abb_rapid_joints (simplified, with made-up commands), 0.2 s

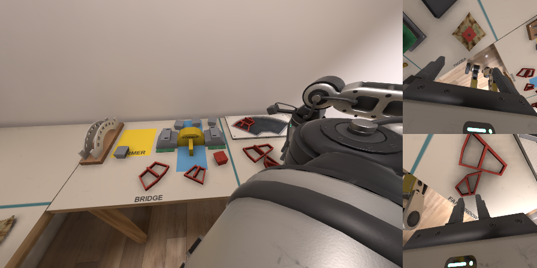R joints 80 147 -89 141 -89 82 -21, 94 -453 85, -1 0 -100, 26 -96 0, 27. L joints 120 45 -107 83 110 -98 36, 486 267 242, 0 0 -100, 0 -100 0, 110. Torso joints 304. Base. Head -46 42. Camera 98 -60 424, 51 -54 -67, -73 -69 0
T_ROB_R: MoveAbsJ [80.3,146.6,-89.1,140.7,-88.6,81.5,-21.3], v10, fine, tool0;
T_ROB_R: g_MoveTo 26.7;
T_ROB_L: MoveAbsJ [120.2,45.3,-106.6,83.3,110.1,-97.8,36.4], v10, fine, tool0;
T_ROB_L: g_MoveTo 110.0;
Set_torso [304.2];
Set_base [0.0,0.0,0.0];
Set_head [-46.5,41.9];

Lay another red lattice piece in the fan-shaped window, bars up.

T_ROB_R: MoveAbsJ [76.0,146.7,-89.9,140.8,-88.7,76.7,-21.4], v100, fine, tool0;
T_ROB_L: MoveAbsJ [120.3,45.3,-106.6,83.3,110.2,-97.9,36.4], v10, fine, tool0;
Set_base [-0.2,0.0,0.0];
